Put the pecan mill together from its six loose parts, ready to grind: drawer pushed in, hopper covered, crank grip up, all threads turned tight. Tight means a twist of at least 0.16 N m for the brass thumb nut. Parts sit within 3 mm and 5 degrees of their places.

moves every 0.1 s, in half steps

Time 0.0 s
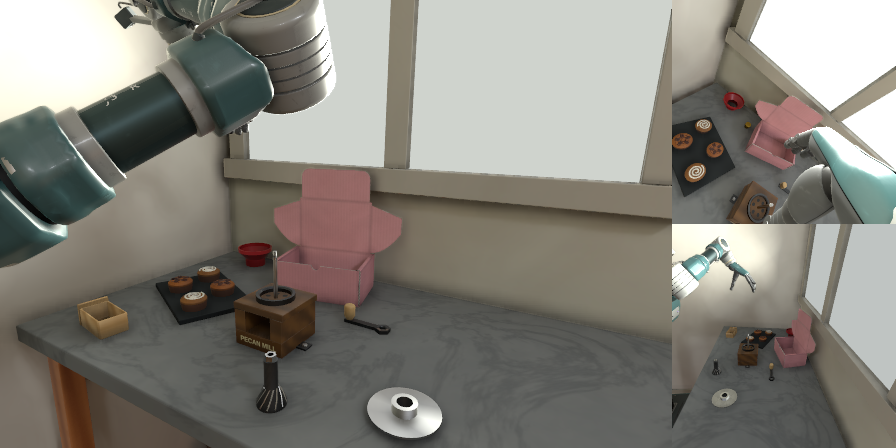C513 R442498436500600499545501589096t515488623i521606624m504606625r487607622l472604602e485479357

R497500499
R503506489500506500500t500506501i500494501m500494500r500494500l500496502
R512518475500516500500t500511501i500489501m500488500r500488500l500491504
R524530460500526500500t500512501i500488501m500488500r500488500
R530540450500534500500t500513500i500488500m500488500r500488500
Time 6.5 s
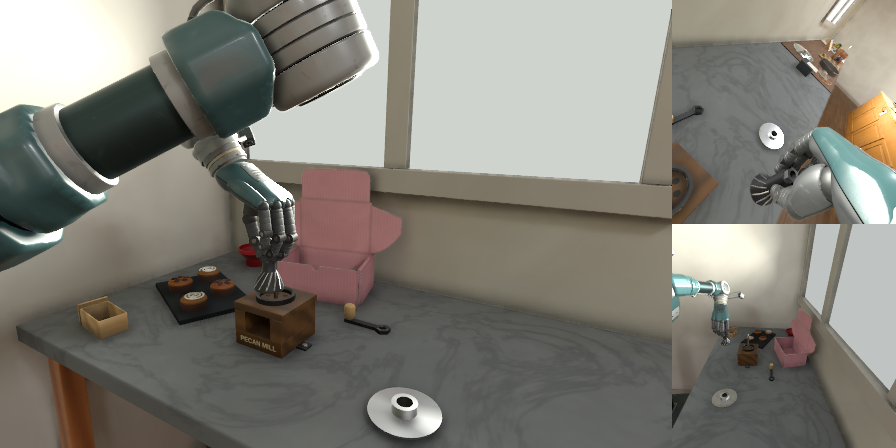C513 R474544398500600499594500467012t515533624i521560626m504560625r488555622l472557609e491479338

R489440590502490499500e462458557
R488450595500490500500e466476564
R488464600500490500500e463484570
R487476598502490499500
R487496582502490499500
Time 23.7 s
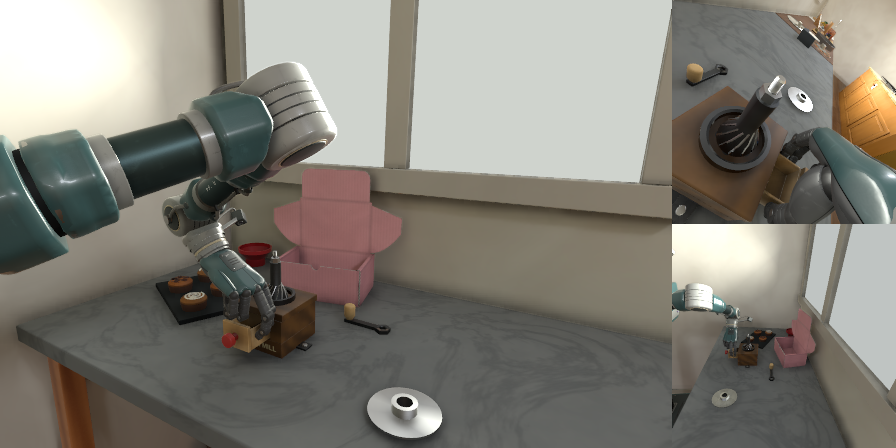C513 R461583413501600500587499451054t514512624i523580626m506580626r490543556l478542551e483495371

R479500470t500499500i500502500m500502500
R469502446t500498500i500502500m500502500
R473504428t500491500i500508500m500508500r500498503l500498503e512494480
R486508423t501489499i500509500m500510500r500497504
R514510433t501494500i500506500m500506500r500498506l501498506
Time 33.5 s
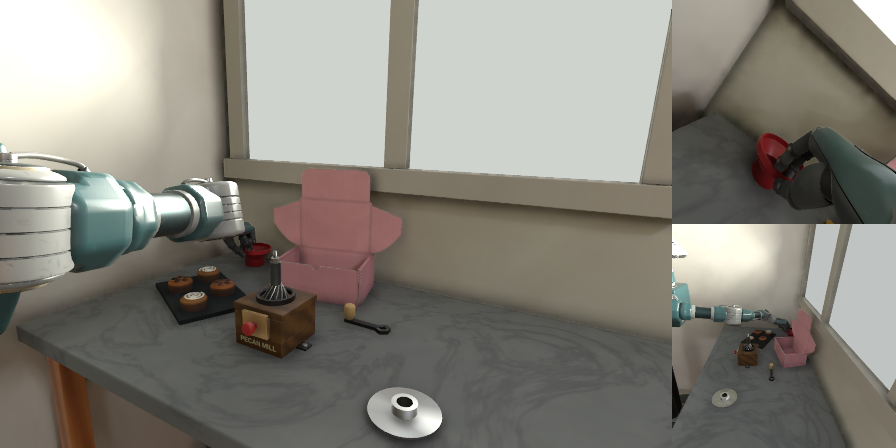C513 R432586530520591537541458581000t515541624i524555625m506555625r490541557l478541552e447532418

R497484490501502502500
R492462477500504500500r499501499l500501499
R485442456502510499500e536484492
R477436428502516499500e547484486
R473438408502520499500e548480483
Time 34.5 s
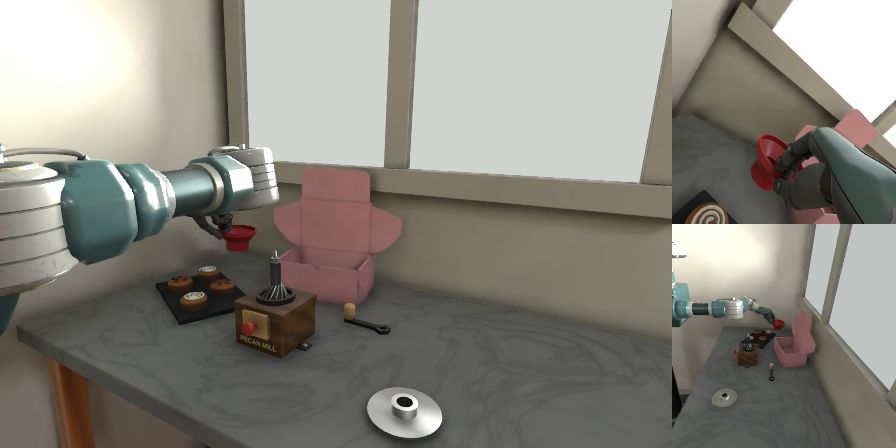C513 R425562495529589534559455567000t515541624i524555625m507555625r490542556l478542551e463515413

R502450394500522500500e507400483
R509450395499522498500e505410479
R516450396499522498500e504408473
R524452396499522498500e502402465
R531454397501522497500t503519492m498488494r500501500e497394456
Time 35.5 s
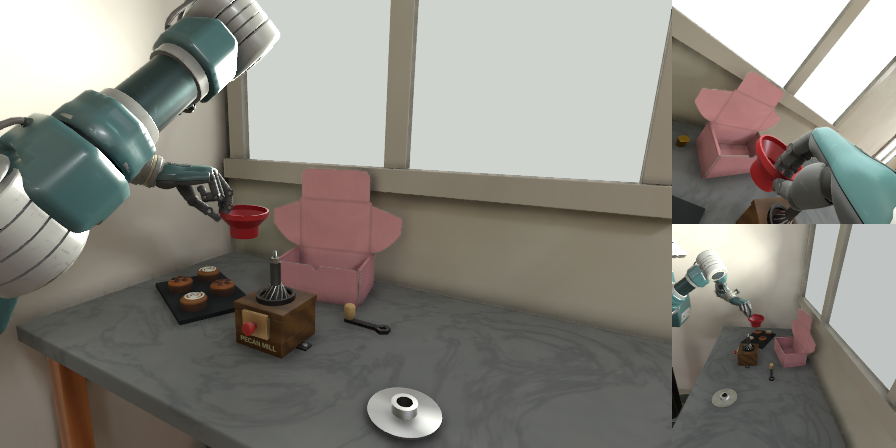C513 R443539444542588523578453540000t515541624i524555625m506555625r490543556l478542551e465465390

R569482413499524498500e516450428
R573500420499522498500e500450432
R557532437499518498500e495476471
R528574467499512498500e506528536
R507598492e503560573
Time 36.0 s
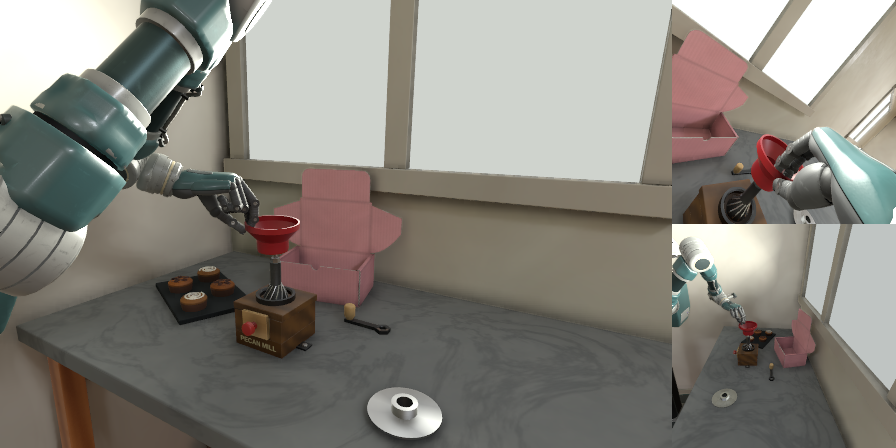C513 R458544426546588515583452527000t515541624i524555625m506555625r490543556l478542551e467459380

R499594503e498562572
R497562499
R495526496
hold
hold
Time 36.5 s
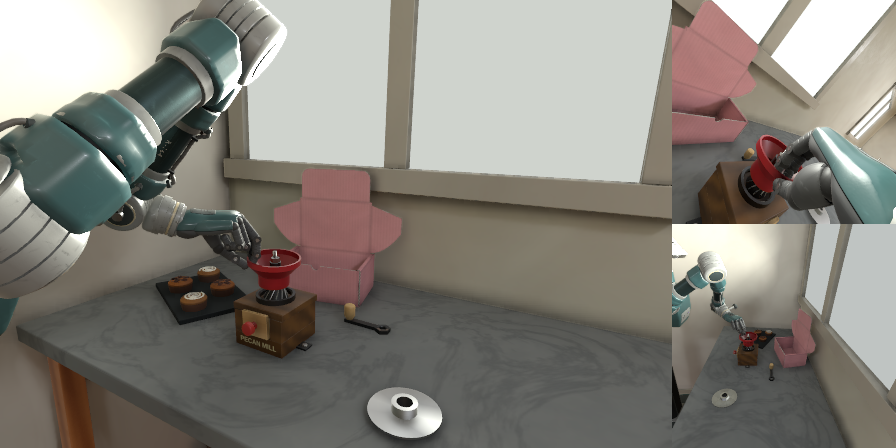C513 R459558426546588515583452527000t515541624i524555625m506555625r490543556l478542551e466468391

hold
hold
hold
R496500502
hold
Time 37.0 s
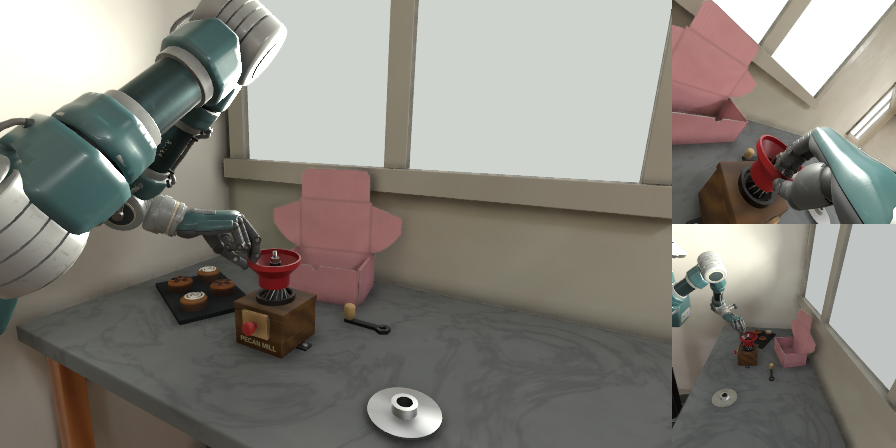C513 R459558426546588515584452527000t515541624i524555625m506555625r490543556l478542551e466468391

hold
Rm499488493
hold
R496500497501500497500
R495504498497500495500
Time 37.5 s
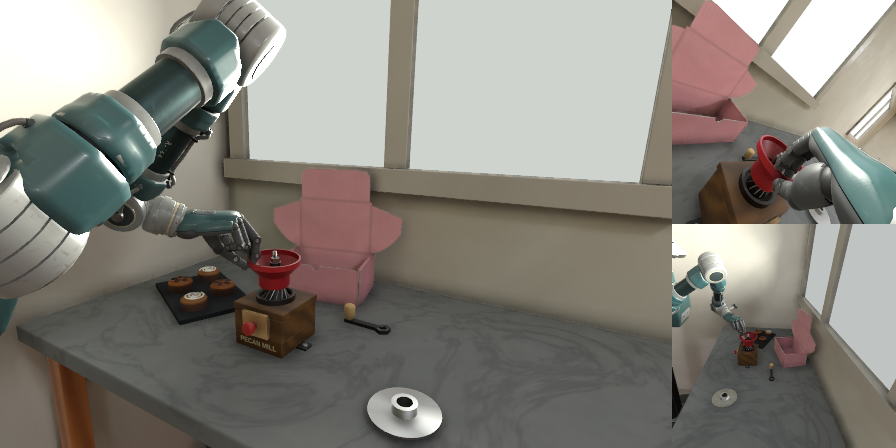C513 R459558427547587515583451527000t515541624i524555625m506555625r490543556l478542551e466468392

R492510498494500494500
R493518499494500494500
R496522497
R499518498
R499510498
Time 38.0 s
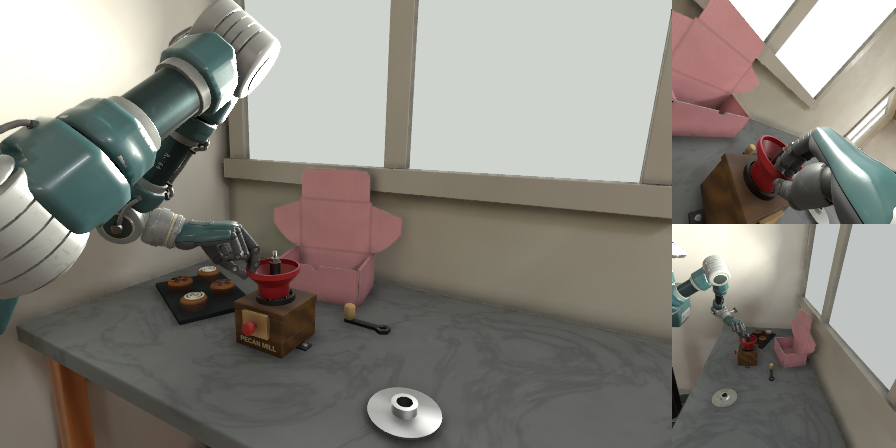C513 R458563426549586512582450528000t515541624i524555625m506555625r490543556l478542551e464472396

R500506500
R500506500
R499506498499500498500
R496506497
hold
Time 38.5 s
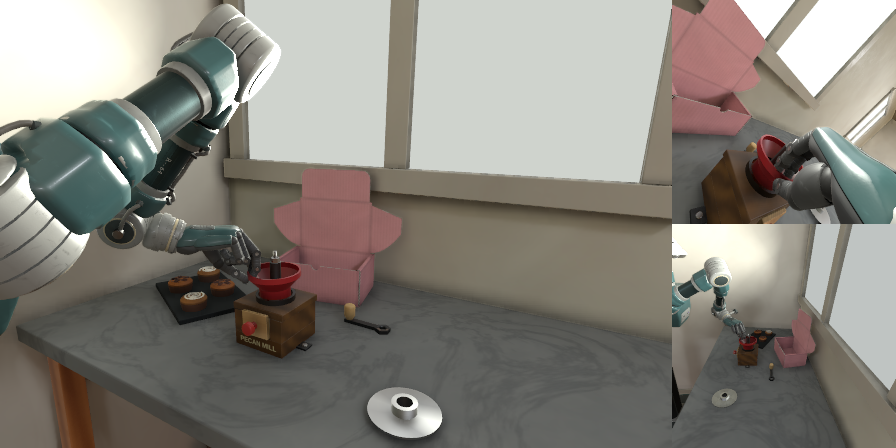C513 R459565426549586511581450529000t515541624i524555625m506555625r490543556l478542551e463473397

hold
hold
R497500499t501510497i499495498m500493497
Rt500501500i500499500m500499500
Rt500499500i500501500m500501500
Rt500499500i500502500m499502500
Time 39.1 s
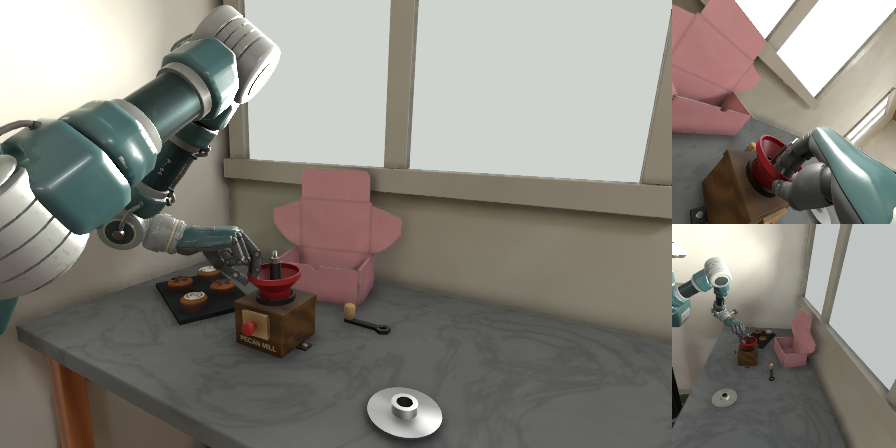C513 R459565426550586511581449529003t515539625i524556626m506556626r490543556l478542551e463473398

Rt500498499i500502499m500502499
Rt500498499i500502499m500502499
Rt500491500i500508500m500508499r500498503l501498502
Ri499508500m500507500r500497504l500499502
Ri499505500m500504500r500500505l500499504
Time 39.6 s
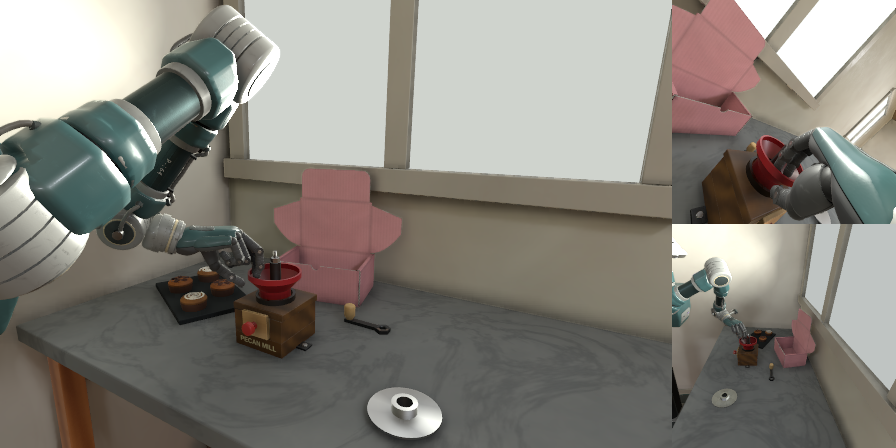C513 R458565426550586512581449529019t514531624i524565625m506564625r490540559l478541553e463474398

R496500497i500501500r500500504l500499503
Rl501498504
Rr500500502l501499503
Ri500499500r500500502l501499504
Rr500500502l500500502
R497484499t500494500i500505500m500506500r500500502l500500502
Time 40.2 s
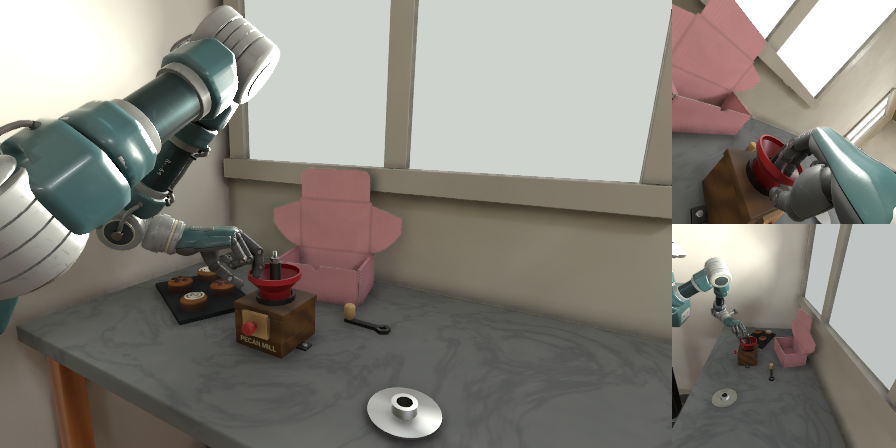C513 R458565426550586511581449529020t515529624i524564625m506564625r490541564l478539559e463474398

R497456499t500488500i500512500m500512500
R509430495501504502500t501484500i500516500m500516500r500499501
R524418489499510507500t501486500i500514500m500514500r500499501
R550436480498518513500t500491500
R579472469497522515500
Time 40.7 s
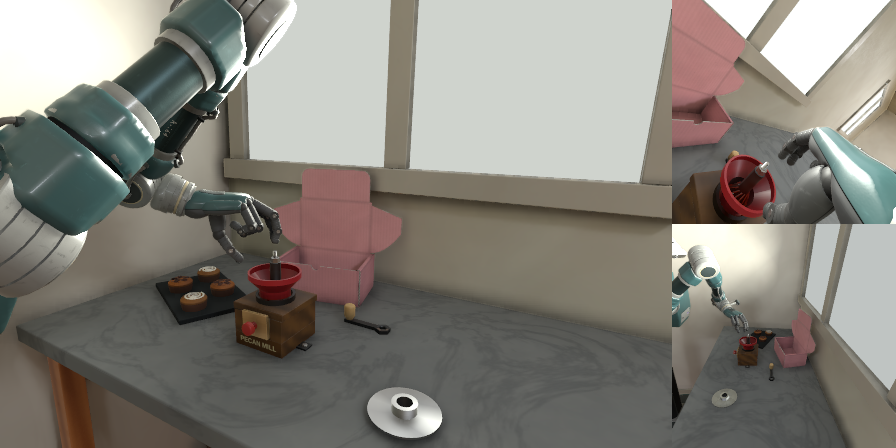C513 R466549423545589507587455522058t515511625i524583625m506583625r490540566l478539560e471463383

R596504459498526517500
R597520452500526516500e574518419
R592526448500526516500
R588530444500526516500e576546413
R586534440502528517500e585568404
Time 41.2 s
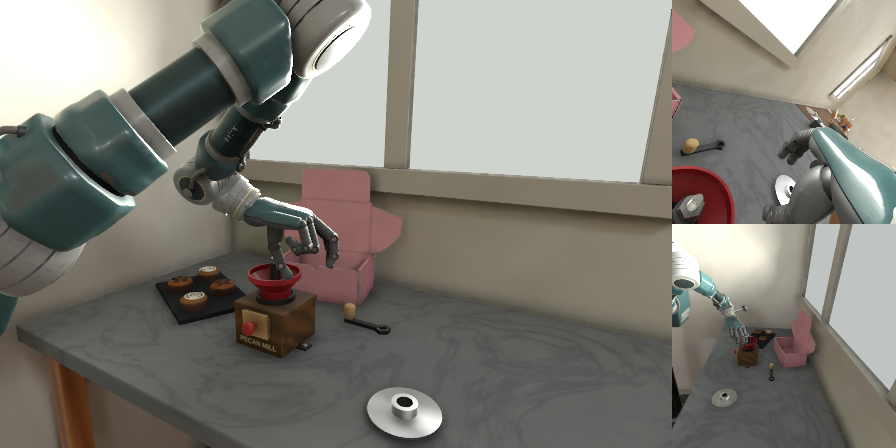C513 R488555412532595497595468503059t515510625i524584625m506584625r490540566l478539560e491469361

R584538436504528516500e584592395
R582540433504526516500e576608384
R578540430504526516500e560618379
R575542428504528516500e540618381
R570546428504528516500e522618386
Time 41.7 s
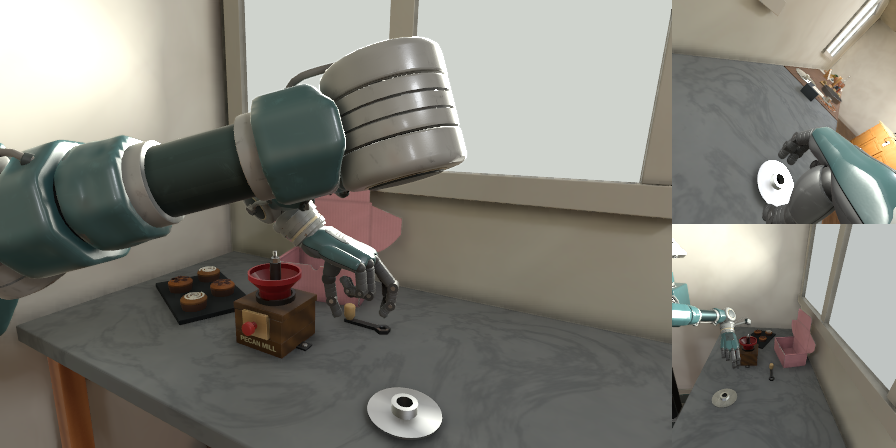C513 R511567393514599495596485476059t515510625i524584625m506584625r490540566l478539560e508496331

R567550427506526515500e505610388
R565554426508526514500e491592400
R553560435507526512500e488566423
R538564452506522511500e489540449
R521550472507516508500
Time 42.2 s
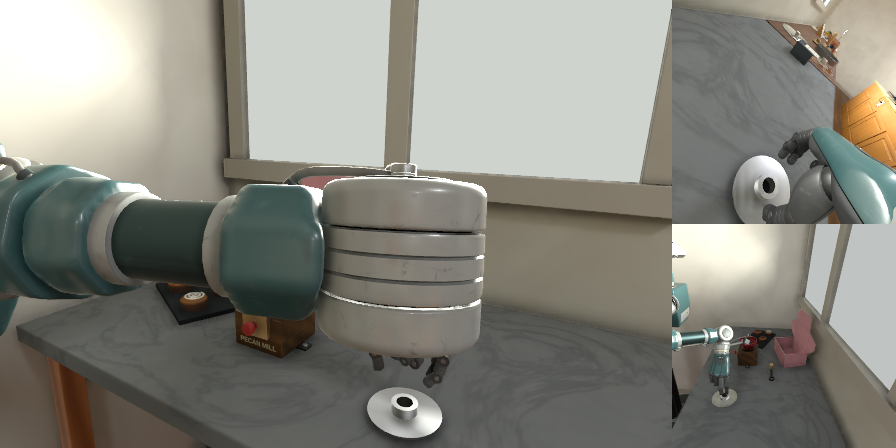C513 R524582378501600499590499456059t515510625i524584625m506584625r490540566l478539560e508516310

R508524489
hold
hold
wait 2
R498498501
hold
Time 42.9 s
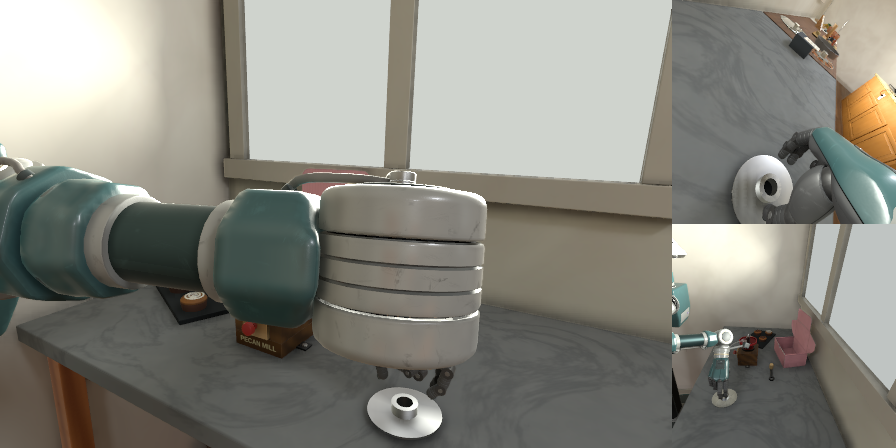C513 R525584378500600500589500454059t515510625i524584625m506584625r490540566l478539560e507517308

hold
hold
R492516498t500506500i500494500m500495500
R488536495
R491542496m500495500
R496536497t500504500i500495500m500495500
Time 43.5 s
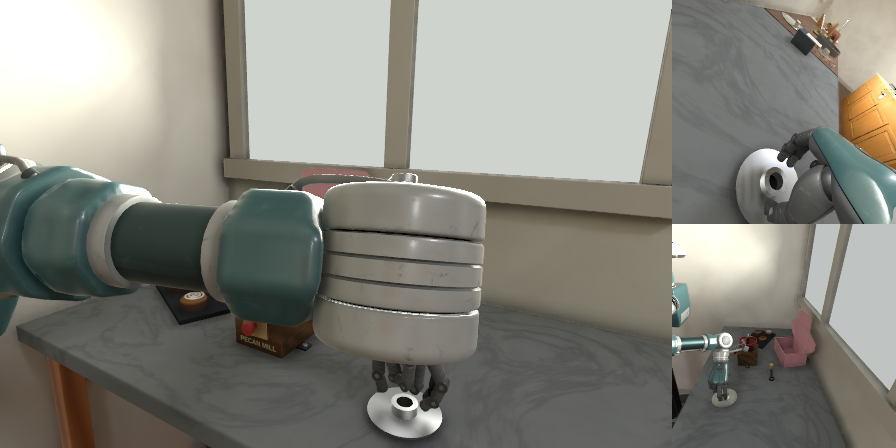C513 R524589377500600500589500454049t515515625i524578625m506579625r490540566l478539560e508518309

R497520499t500504500i500495500m500496500
R497506499t500504500i500495500m500496500
Rt500504500i500496500m500496500
Rt500504500i500496500m500496500
Rt500504500i500496500m500496500
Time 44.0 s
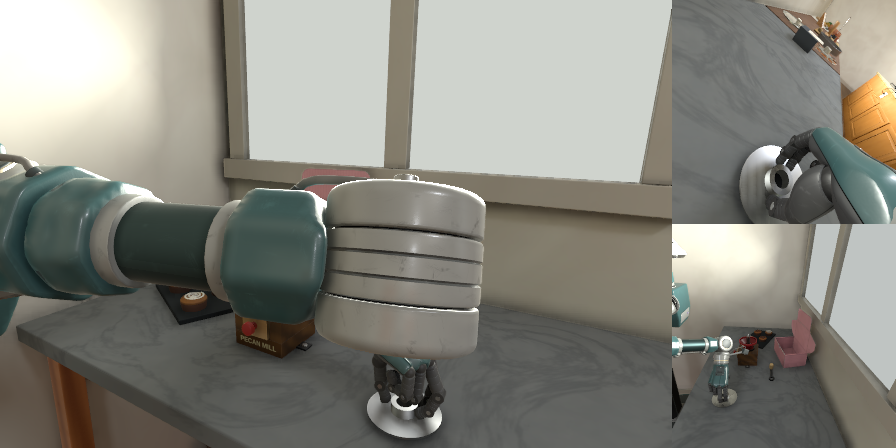C513 R524592377500600500589500454038t515520625i524572625m506573625r490540566l478539560e508518310

Rt500505500i500495500m500496500
Rt500501500i499500500m500496500
Rt500505499i499499500m500499500
Rt501511498i499496499m500497499r500500498l501500498
Rt501518495i499492498m500494497r500500497
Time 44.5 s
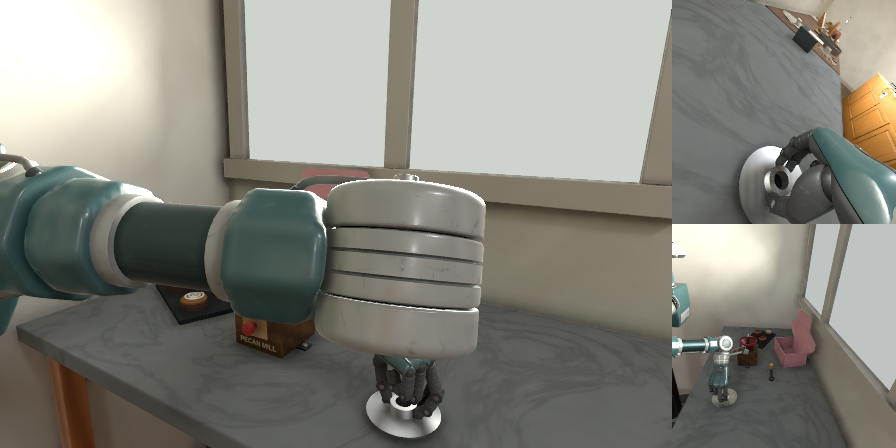C513 R524592377500600500589500454032t515524625i524570625m506570625r490540565l479539559e508518310

Ri499491498m500493497r500500497l501501497
Rt501517496i499490498m500491498r500500497
R497492499m500491498r500500497l501500497
R497472499500506500500r500500497l500500498
R494450501500514500500r500500497l500500498
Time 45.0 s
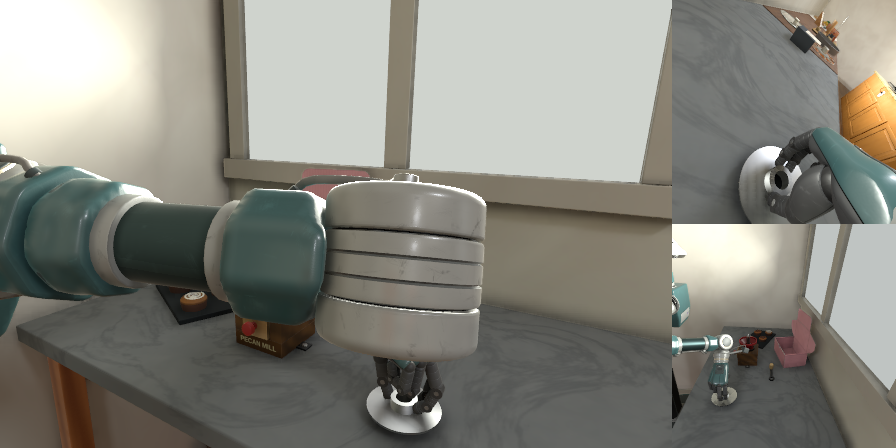C513 R524589377500600500587500452030t515524624i524569625m506570625r490540560l479540555e508518310

R489430508500526500500r500501497l500500498
R483420514500534500500
R475418525500538500500r500501498l500501498
R467424531500540500500
R460430540500540500500e508444566
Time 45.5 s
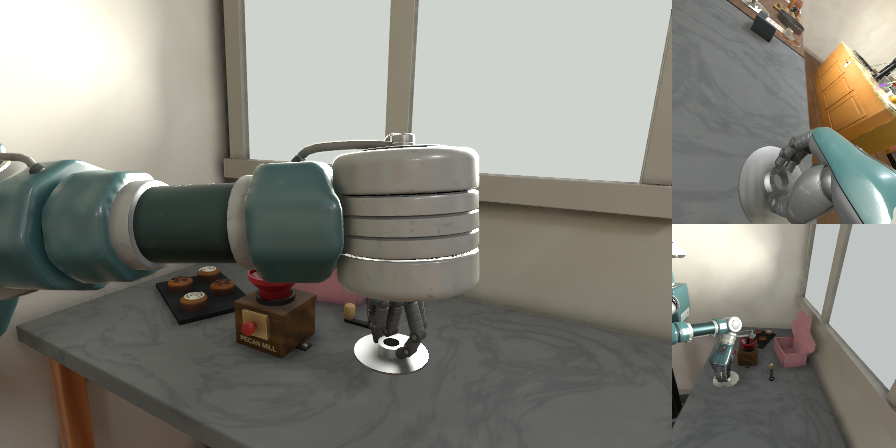C513 R519571382500600500571500429030t515524624i524569625m506570625r490541557l478541552e510512318

R455436543500540500500r500501499l500501499e501422572
R452438546500540500500e493414575
R449444548500540500500e488428575
R448450551501538502500r499501499e484438575
R444454553499538503500e482448571
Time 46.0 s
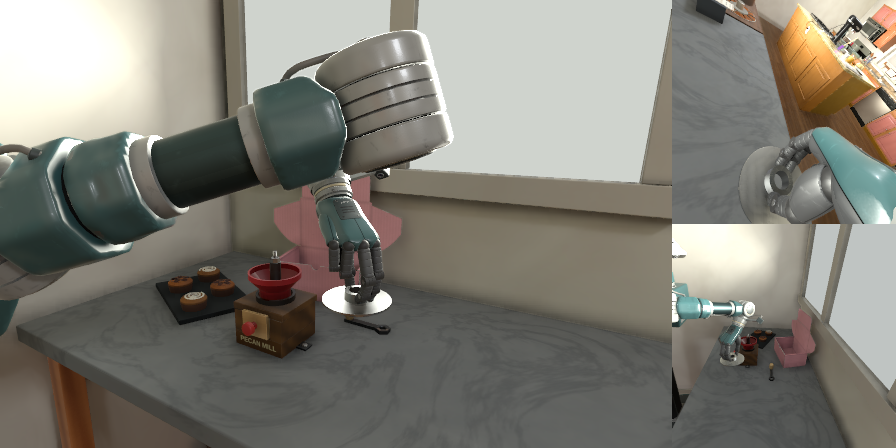C513 R506555395500600500538500408030t515524624i524569625m506570625r490542556l478542551e508493338

R443456554501538502500e477452571
R441460555500540500500e475460568
R441462555500540500500e476470565
R442466556501538502500e477478562
R442468556501538502500
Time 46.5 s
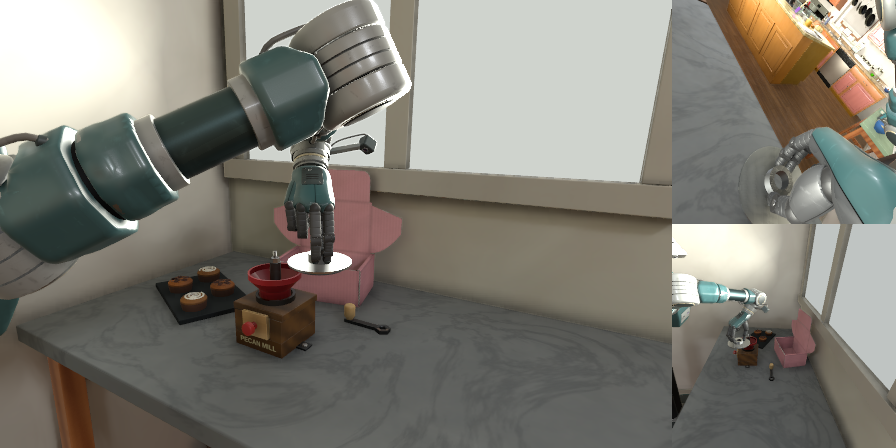C513 R492546409500600500504500400030t515524624i524569625m506570625r490542556l478542551e501483356

R440472557501540502500
R438476558501540502500
R437480559500538500500
R437490559500538500500
R440500557502538499500
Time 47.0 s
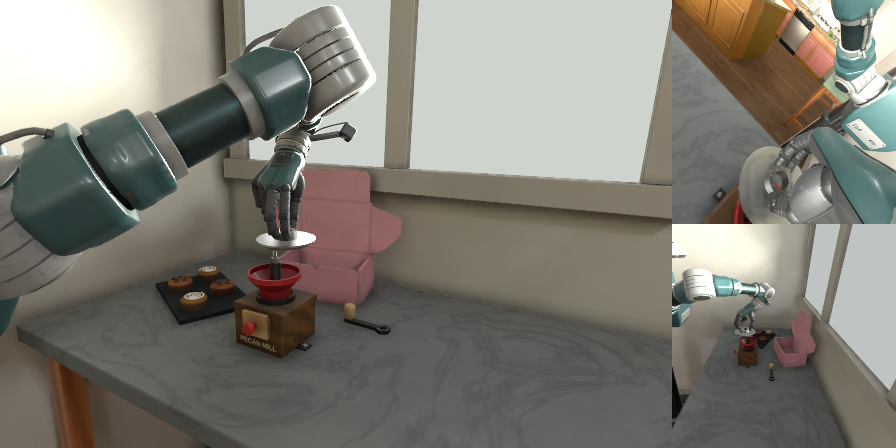C513 R478541423500600499472499404030t515524624i524569625m506570625r490542556l478542551e494480371

R455518543503534501500
R470530525501526502500
R487524509501516502500
hold
hold
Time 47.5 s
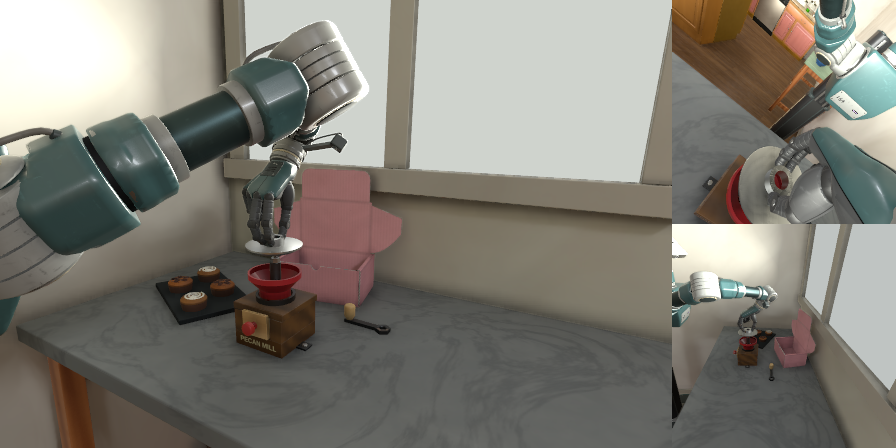C513 R471546430499600500454500411030t515524624i524569625m506570625r490542556l478542551e492483376

hold
R498502501
R499508503501498502500
R500516500
R499522498
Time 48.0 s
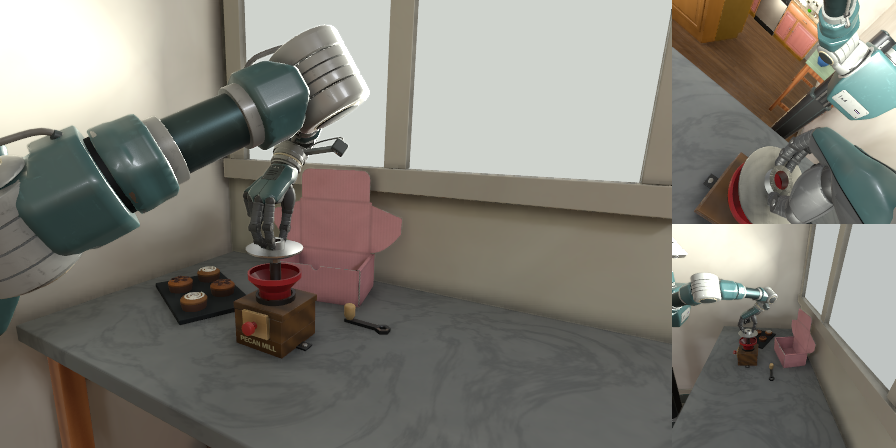C513 R471549430498600500454500411030t515524624i524569625m506570625r490542556l478542551e493484377

R499520498
R498514501
R497506499
R497502499
hold
hold
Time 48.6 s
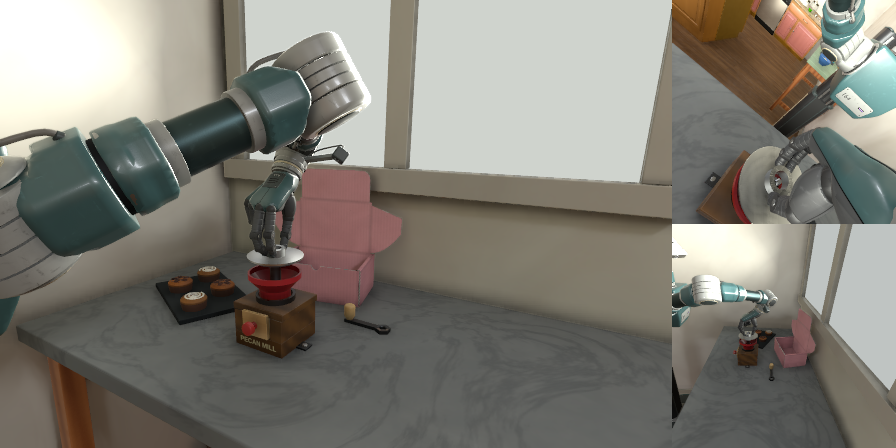C513 R472552430498600500454500411030t515524624i524569625m506570625r490542556l478542551e493485377

hold
R496502500
R494504501
R496506500
R497506499
R499508498
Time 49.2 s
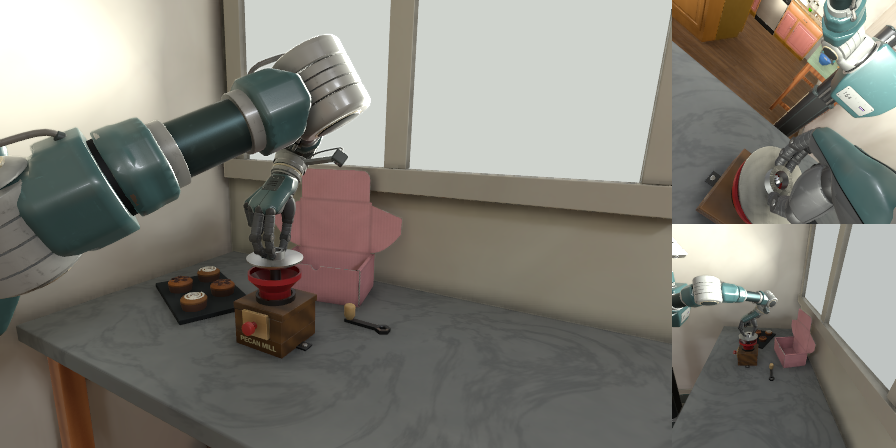C513 R471553431498600500454500411030t515524624i524569625m506570625r490542556l478542551e493486378

R497506499
R496504497
R495502498
R495502498
R495504498
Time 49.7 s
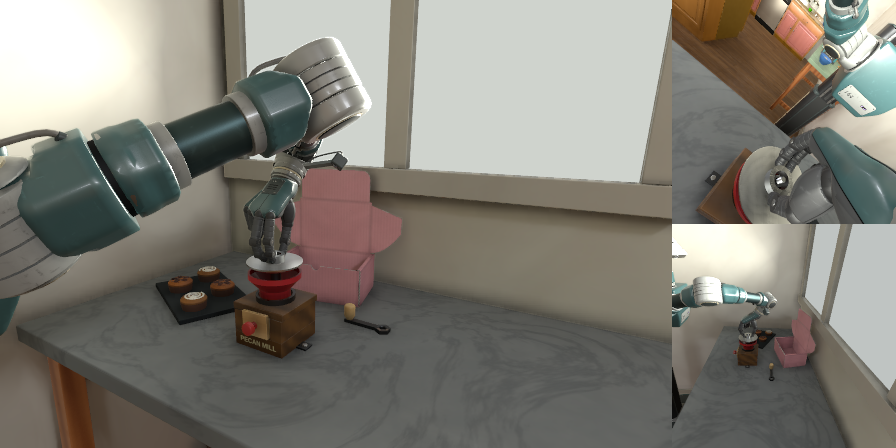C513 R471555430498600500454500411030t515524624i524569625m506570625r490542556l478542551e493487378

R497506499
R497510499
R497510499
R497510499
R497510499
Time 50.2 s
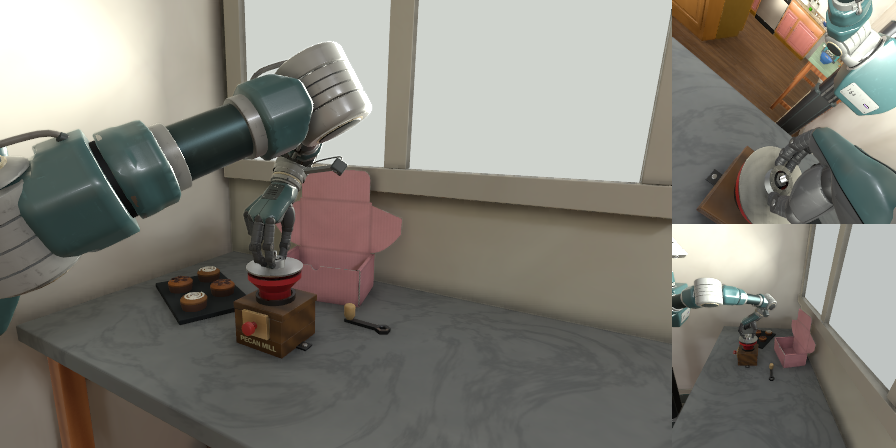C513 R471557430499600500455500411030t515524624i524569625m506570625r490542556l478542551e494488378

R497508499
R497508499
R497506499
R497504499
hold
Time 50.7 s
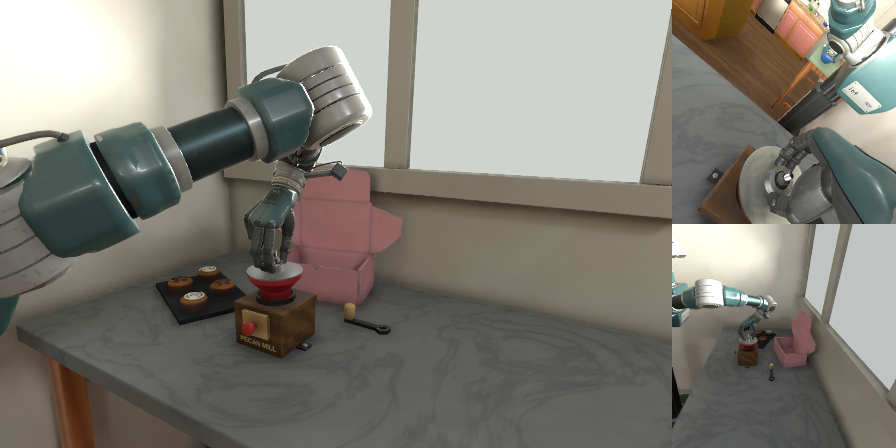C513 R471559430498600500455499411030t515524624i524568625m506570625r490542556l478542551e494489379

R497498499
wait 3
Rm500491497r500501500
hold
R497500499t501515496i499492498m500492497
Rt501507499i500496499m500496499
R497498499t500499500i500501500m500501500r500499500
hold
Rt500499500i500502500m500502500
Rt500499500i500502500m500502500
R496498497t500497500i500504500m500504500
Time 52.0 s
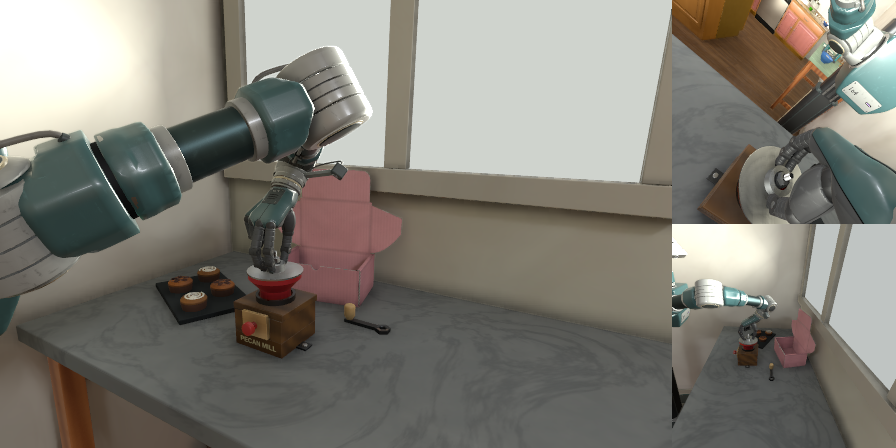C513 R471559431498600500455500411036t515521625i524571625m506572625r490542556l478542551e494489379

Rt500494500i500507500m500506500r500498503l501498502
Rt500495500r500498506l501497503
Rt500497500i499503500r500500505l501498505
R497494499r500500503
R497470499500502500500t500498500i500502500m500502500r500500502l500500503
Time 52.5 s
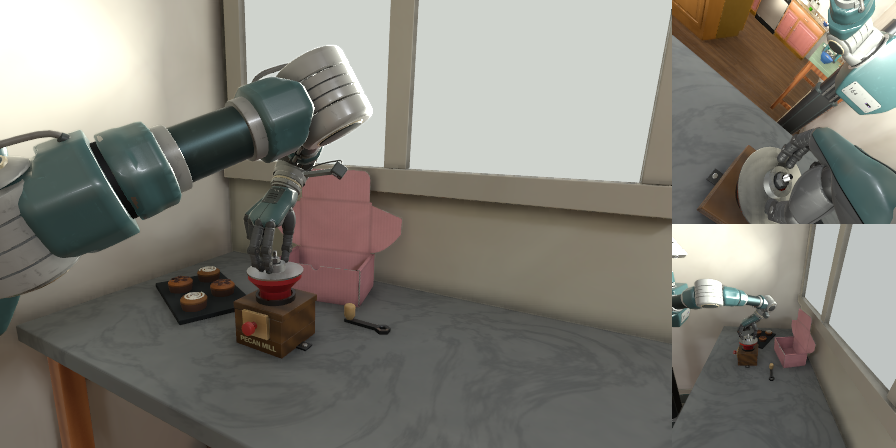C513 R471559430498600500455500411047t515516625i524577625m506578625r490541562l479539556e494489378

R501442502500504500500i500502500r500500502
R522428511500516500500r500500502l500500502
R547434524499532498500r500500502
R572468536499540498500r500500502l501500502
R586504545499540498500
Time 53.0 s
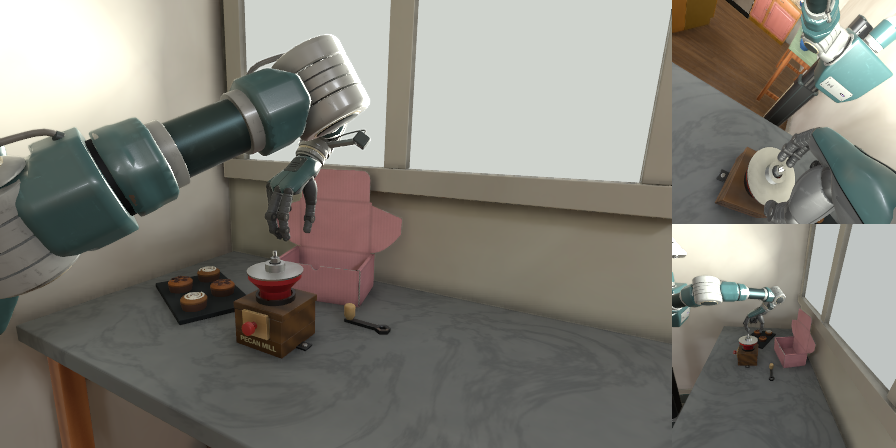C513 R482545436499600500436500424050t515514625i524579625m506579625r490541565l479539559e493486378

R586536546499540498500
R581552545499540498500
R573568538499540498500
R563580532501540497500
R547594524501540497500
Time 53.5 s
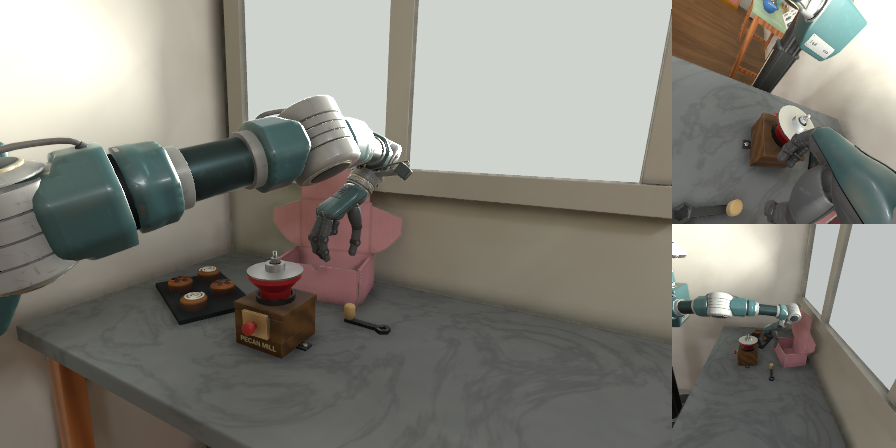C513 R502561447499600500413499451050t515514625i524579625m506579625r490541566l479539560e491502389

R532600517501540497500
R516596509501536497500
R506580503501530497500
R500548500500518500500
hold
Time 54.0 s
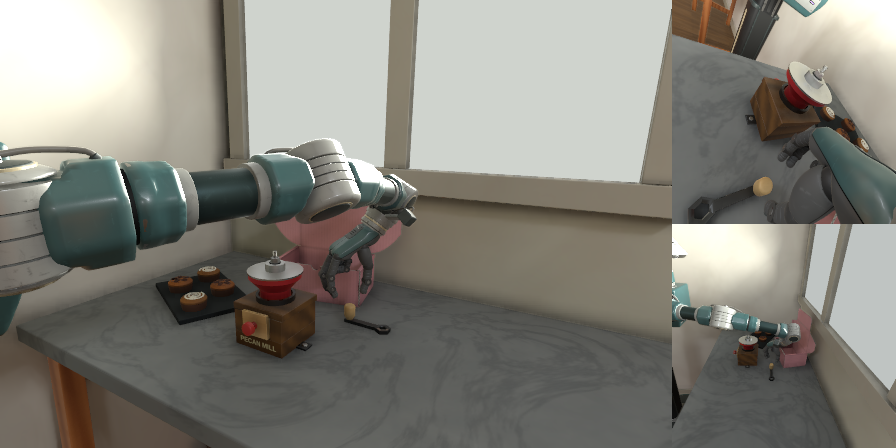C513 R506580450500600499403500474050t515514625i524579625m506579625r490541566l479539560e492515390

R495500498
hold
R498502496t500503500i500497500m500497500
R502520495t500505500i500495500m500495500
R504542495t500505500i500495500m500495500
